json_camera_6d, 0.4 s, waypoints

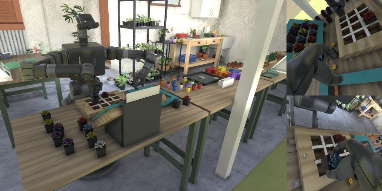R -318 1 1185, -3 91 40, 10 -40 91, 50, tips 15 13 125, 24 75 125, 6 82 125, -10 42 57, -22 41 52. L -26 -64 1335, -4 91 41, 60 -31 74, 57, tips 15 -10 125, 24 -83 125, 6 -83 125, -10 -40 66, -21 -39 59. Base. Camera 627, 3 -91 -41
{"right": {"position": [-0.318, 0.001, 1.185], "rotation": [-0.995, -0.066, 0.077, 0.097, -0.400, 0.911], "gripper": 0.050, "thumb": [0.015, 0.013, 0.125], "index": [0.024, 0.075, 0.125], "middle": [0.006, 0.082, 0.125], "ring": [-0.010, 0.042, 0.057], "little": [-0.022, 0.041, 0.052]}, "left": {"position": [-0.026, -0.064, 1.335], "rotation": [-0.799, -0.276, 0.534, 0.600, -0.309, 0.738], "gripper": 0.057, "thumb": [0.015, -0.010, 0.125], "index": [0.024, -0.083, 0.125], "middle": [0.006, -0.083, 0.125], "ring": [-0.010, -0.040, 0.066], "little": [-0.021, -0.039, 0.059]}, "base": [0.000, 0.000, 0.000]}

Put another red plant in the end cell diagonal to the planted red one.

{"right": {"position": [-0.332, -0.039, 1.282], "rotation": [-0.997, -0.056, 0.051, 0.069, -0.407, 0.911], "gripper": 0.035, "thumb": [0.016, 0.025, 0.123], "index": [0.023, 0.069, 0.125], "middle": [0.006, 0.076, 0.124], "ring": [-0.011, 0.042, 0.057], "little": [-0.022, 0.042, 0.051]}, "left": {"position": [0.061, -0.060, 1.335], "rotation": [-0.946, -0.157, 0.285, 0.324, -0.381, 0.866], "gripper": 0.058, "thumb": [0.014, -0.010, 0.125], "index": [0.024, -0.083, 0.125], "middle": [0.006, -0.083, 0.125], "ring": [-0.010, -0.040, 0.066], "little": [-0.022, -0.039, 0.059]}, "base": [0.000, 0.000, -0.001]}
